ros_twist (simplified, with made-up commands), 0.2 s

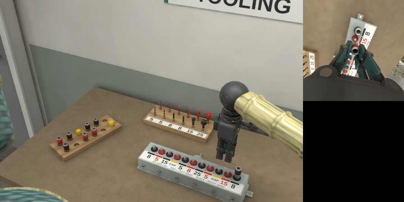R 560 -521 154, 0 1 -100, -85 52 0, 20. Base. Camera -268 -241 942, 83 -4 -56, -5 -100 -2

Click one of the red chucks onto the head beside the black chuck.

twist: {linear: {x: -0.008, y: -0.017, z: -0.064}, angular: {x: 0.00, y: 0.00, z: 0.00}}
gripper: {position: 0.000}
cmd_vel: {linear: {x: 0.000, y: 0.000}, angular: {z: 0.00}}
